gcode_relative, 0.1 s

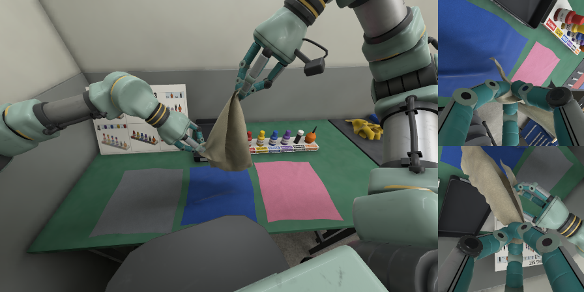R 412 -180 368, 21 44 -87, 18 86 48, 0, tips 0 -5 147, 9 -2 149, 0 7 147. L 447 -71 181, -5 -60 -80, 74 -56 37, 1, tips 0 8 146, 7 -5 145, -7 -5 144. Base. Head -17 43. Camera 105 -26 507, 70 -22 -68, -30 -96 0

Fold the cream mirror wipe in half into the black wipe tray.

T1 G91 G1 X0.0 Y0.0 Z0.0 A0.0 B0.0 C0.0 S45.5
T2 G91 G1 X-0.7 Y-2.1 Z-3.0 A0.0 B0.0 C0.0 S0.0
